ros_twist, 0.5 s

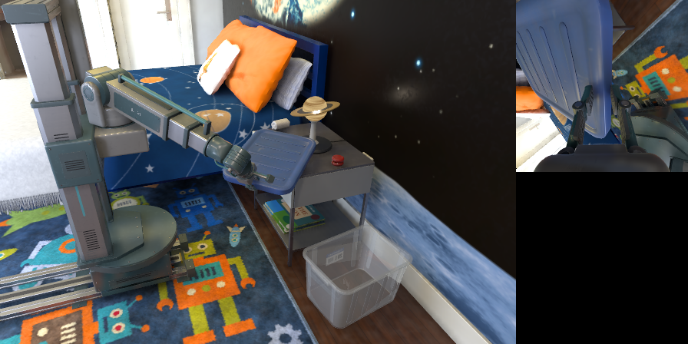R 500 -306 571, 41 51 -75, -53 -54 -66, 28. Base. Camera 132 -1419 1275, 28 82 -49, 94 -33 0

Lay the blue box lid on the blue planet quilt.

twist: {linear: {x: -0.005, y: 0.243, z: 0.021}, angular: {x: -0.06, y: -0.04, z: 0.58}}
gripper: {position: 0.000}
cmd_vel: {linear: {x: 0.000, y: 0.000}, angular: {z: 0.000}}
